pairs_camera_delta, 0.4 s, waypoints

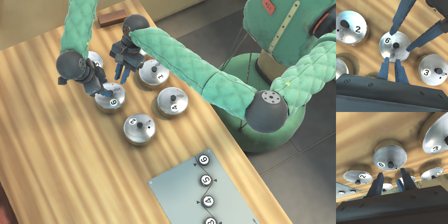R -212 -84 1563, 37 27 89, -34 -85 40, 44. L -164 -117 1594, -30 72 63, -79 -56 26, 16. Camera 1470, 6 -45 -89

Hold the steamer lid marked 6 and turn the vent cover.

R: position x=+1 y=+2 z=+5 | L: position x=+1 y=+3 z=+3
